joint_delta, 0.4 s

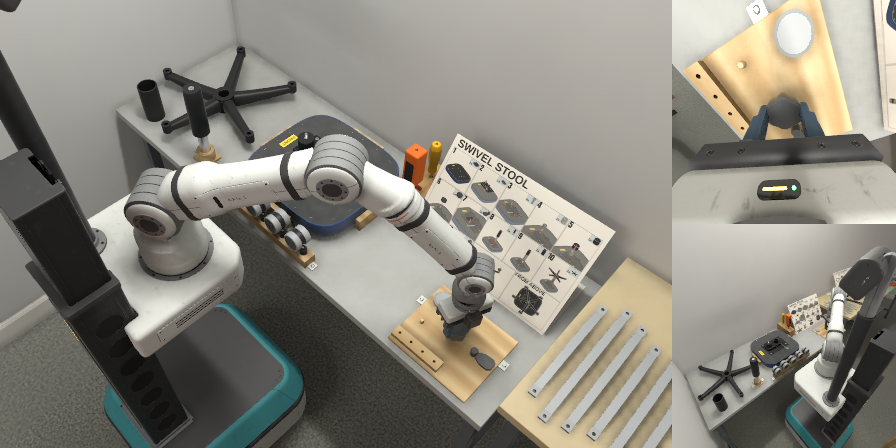R joints 55 59 77 0 43 -124, 429 -527 729, 0 0 -100, 93 -36 0, 43. Torso joints 454. Base. Camera -239 -814 1965, 43 44 -79, 72 -70 0

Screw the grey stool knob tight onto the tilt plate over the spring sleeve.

R442378650499473435490 B500500500
